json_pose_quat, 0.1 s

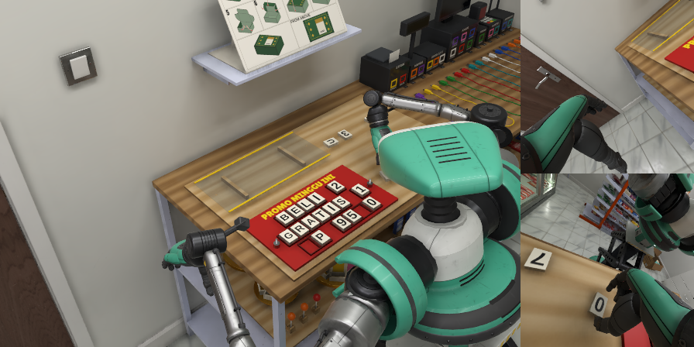R 455 -326 886, 1 0 -100, -93 36 0, 34, tips 15 13 125, 15 81 125, 6 43 74, -10 41 66, -21 39 60. L 419 414 981, -1 0 -100, -100 0 1, 96, tips 15 12 123, 21 -106 124, 4 -106 125, -13 -107 122, -28 -104 102. Base. Camera -317 776 1898, 62 -48 -62, -64 -77 -5
{"right": {"position": [0.455, -0.326, 0.886], "rotation": [0.003, -0.567, 0.823, 0.000], "gripper": 0.034, "thumb": [0.015, 0.013, 0.125], "index": [0.015, 0.081, 0.125], "middle": [0.006, 0.043, 0.074], "ring": [-0.010, 0.041, 0.066], "little": [-0.021, 0.039, 0.060]}, "left": {"position": [0.419, 0.414, 0.981], "rotation": [0.000, 0.705, -0.709, -0.004], "gripper": 0.096, "thumb": [0.015, 0.012, 0.123], "index": [0.021, -0.106, 0.124], "middle": [0.004, -0.106, 0.125], "ring": [-0.013, -0.107, 0.122], "little": [-0.028, -0.104, 0.102]}, "base": [0.000, 0.000, 0.000]}

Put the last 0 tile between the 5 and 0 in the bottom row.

{"right": {"position": [0.454, -0.325, 0.876], "rotation": [0.003, -0.571, 0.821, 0.000], "little": [-0.021, 0.040, 0.059]}}
